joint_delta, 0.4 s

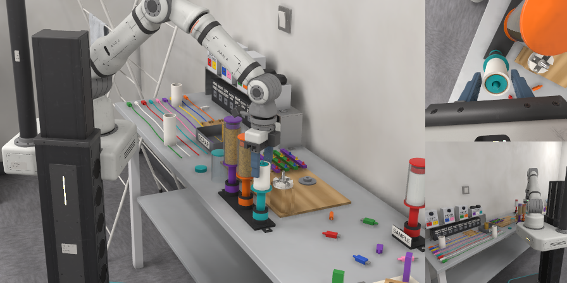R joints 116 43 82 0 55 -1, -213 -560 165, 1 0 -100, 90 -43 0, 52. Torso joints 518. Base. Camera -1940 -694 919, 92 14 -36, 15 -99 0

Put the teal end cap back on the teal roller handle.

R500491497500511500504 B500500500
